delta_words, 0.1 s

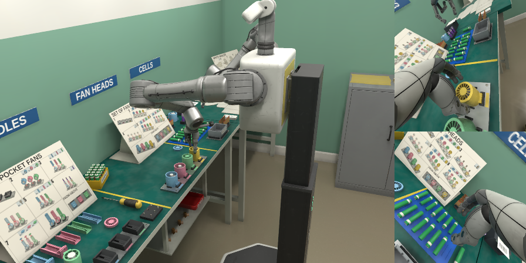R -30 695 1989, -1 100 0, -99 -1 14, 56, tips 13 15 134, 25 87 136, 7 87 136, -11 43 71. L -46 783 1598, 1 100 0, 24 0 -97, 65, tips 12 -10 134, 26 -91 135, 7 -91 135, -11 -45 65. Base. Camera 863, -1 40 92, 100 4 0

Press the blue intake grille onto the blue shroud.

R right 0 open 1t500500500i500500500m500499500r500500499 L left 13 up 18 away 16 ccw 2 close 2t500499500i500501500m500501500r500501506 B500500500
